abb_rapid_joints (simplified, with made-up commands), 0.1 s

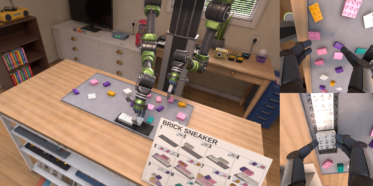R joints -23 44 48 -16 -58 -152, 713 21 922, -3 0 -100, -100 1 3, 41, tips 0 -29 144, 12 30 146, -12 30 146. L joints -18 -1 125 -12 -88 -164, 452 119 977, -2 0 -100, 100 3 -2, 77, tips 0 48 146, 12 -46 147, -12 -47 147. Torso joints 667. Base. Camera 1371 286 1662, -73 -30 -61, -43 90 8
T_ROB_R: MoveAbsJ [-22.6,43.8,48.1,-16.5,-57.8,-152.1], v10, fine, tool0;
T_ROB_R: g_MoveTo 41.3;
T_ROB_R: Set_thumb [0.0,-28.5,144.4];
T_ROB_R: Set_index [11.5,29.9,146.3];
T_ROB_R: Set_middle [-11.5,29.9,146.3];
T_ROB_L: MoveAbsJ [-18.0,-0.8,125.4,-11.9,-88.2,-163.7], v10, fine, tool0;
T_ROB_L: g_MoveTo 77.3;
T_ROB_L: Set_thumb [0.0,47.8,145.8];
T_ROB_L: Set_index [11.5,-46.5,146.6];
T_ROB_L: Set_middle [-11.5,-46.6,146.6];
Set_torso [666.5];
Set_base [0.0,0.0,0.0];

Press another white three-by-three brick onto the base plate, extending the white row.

T_ROB_R: MoveAbsJ [-22.7,45.7,42.7,-17.5,-55.8,-150.7], v300, fine, tool0;
T_ROB_R: g_MoveTo 26.4;
T_ROB_R: Set_thumb [0.0,-3.9,135.8];
T_ROB_R: Set_index [11.5,7.9,140.4];
T_ROB_R: Set_middle [-11.5,7.9,140.4];
T_ROB_L: g_MoveTo 76.9;
T_ROB_L: Set_thumb [0.0,47.8,145.9];
T_ROB_L: Set_index [11.5,-46.8,146.5];
T_ROB_L: Set_middle [-11.5,-46.8,146.3];
Set_base [0.0,0.1,0.0];
